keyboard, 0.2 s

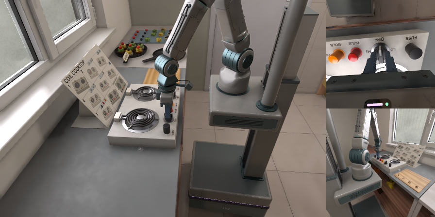R -3 577 726, 0 100 0, -12 0 -99, 20. Base. Camera 668, -3 60 80, 100 4 0

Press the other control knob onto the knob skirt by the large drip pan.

> z6
